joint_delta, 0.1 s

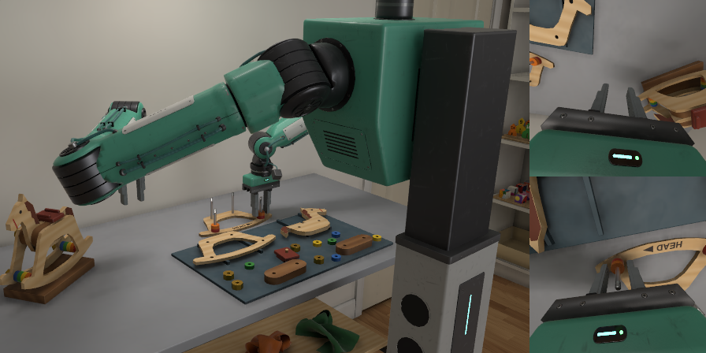R joints 76 23 -113 84 -102 60 -114, 584 -103 31, 0 0 -100, 0 100 0, 34. L joints 47 53 -53 103 67 -95 40, 561 334 176, 0 -1 -100, 1 100 -1, 34. Torso joints 720. Base. Camera -684 951 673, 73 -61 -31, -64 -77 2

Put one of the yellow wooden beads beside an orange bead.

R505505500513499504507500 B500500500
